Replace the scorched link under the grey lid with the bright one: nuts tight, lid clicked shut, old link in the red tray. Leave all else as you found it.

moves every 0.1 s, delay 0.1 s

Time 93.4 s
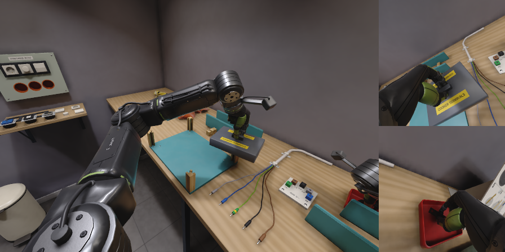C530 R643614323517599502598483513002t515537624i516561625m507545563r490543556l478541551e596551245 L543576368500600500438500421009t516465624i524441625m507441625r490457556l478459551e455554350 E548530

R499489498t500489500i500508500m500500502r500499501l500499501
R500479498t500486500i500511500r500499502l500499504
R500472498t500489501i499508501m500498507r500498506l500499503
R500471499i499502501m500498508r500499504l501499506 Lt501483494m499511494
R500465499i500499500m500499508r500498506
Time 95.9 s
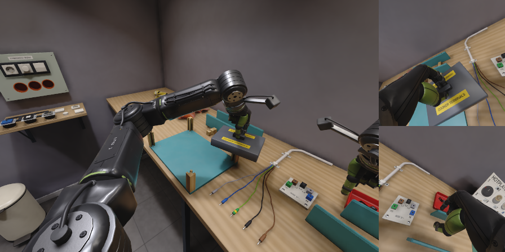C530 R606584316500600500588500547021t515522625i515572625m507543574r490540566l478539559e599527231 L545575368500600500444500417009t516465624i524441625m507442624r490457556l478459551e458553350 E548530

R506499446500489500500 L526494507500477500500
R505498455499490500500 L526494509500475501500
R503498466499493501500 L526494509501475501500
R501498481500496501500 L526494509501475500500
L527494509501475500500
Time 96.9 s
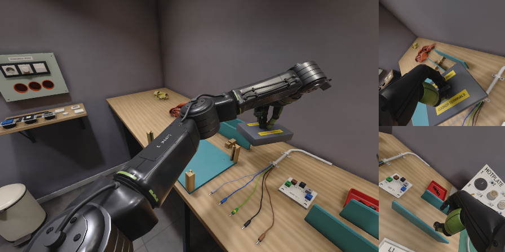C529 R608584293500600500579500561021t515522625i515572625m507543574r490540566l478539559e610526203 L572570379499600500527500404009t516465624i524441625m507442624r490457556l478459551e505545339 E548530

L502498500
hold
L498498500500500499500
L499499500
hold
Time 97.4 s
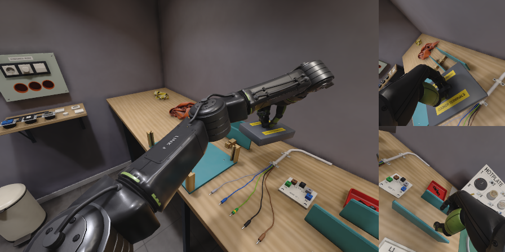C529 R608583293500600500579500561021t515522625i515572625m507543574r490540566l478539559e610526203 L574570379500600500533500405009t516465624i524441625m506442624r490457556l478459551e511543335 E548530

E494501
E475502
E446504
E413507
E383509
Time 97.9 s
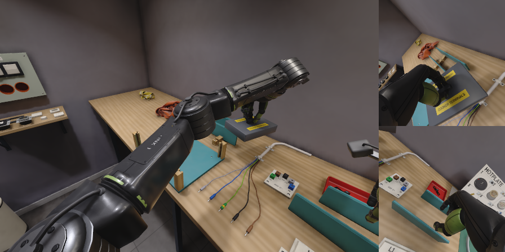C530 R599583306500600500571500571021t515522625i515572625m507543574r490540566l478539559e612525218 L553570388500600500545500411009t516465624i524441625m506442624r490457556l478459551e497543335 E540531

E360511
E346511
E342512
E348511
E365510
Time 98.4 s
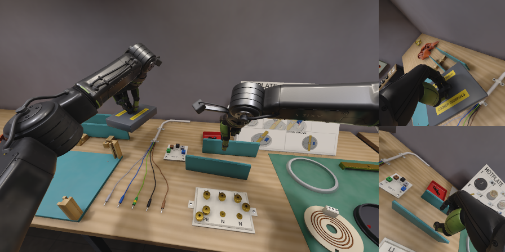C533 R517582354500600500502500600021t515522625i515572625m507543574r490540566l478539559e588524300 L428568382500600500594500466009t516465624i524441625m506442624r490457556l478459551e423542305 E497534

E390508
E422506
E456503
hold
hold
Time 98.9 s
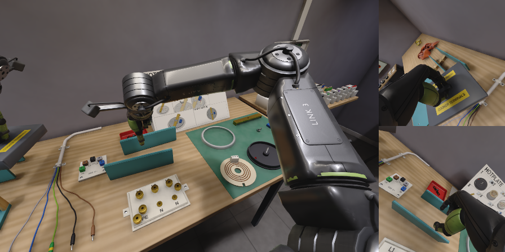C535 R456581349500600500455500589021t515522625i515572625m507543574r490540566l478539559e544523333 L364568331500600500599500514009t516465624i524441625m506442624r490457556l478459551e396541261 E469536

Lm499509496
hold
hold
hold
R511498503500501500500
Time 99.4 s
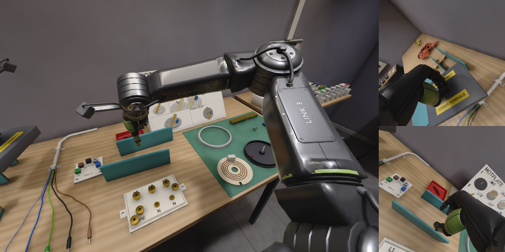C535 R454581348500600500454500589021t515522625i515572625m507543574r490540566l478539559e543523334 L363568329500600500599500516009t516465624i524441625m506442625r490457556l478459551e396541259 E468536

R524498507500503500500
R537497512500505500500
R547496515500506500500
R554495518500507499500
R558495519500508499500
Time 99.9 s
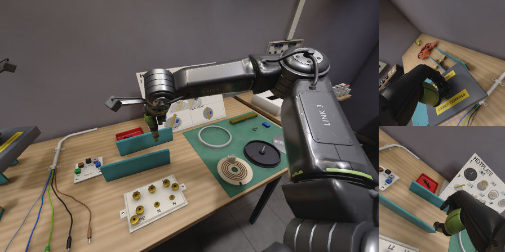C535 R472580354500600500461500592021t515522625i515572625m507543574r490540566l478539559e556525334 L363568329500600500599500515009t516465624i524441625m506442625r490457556l478459551e396541259 E468536

R559495520500508500500
R559496520500507500500
R559495519501507499500e545516482
R558495519501508499500
R558495519500508499500
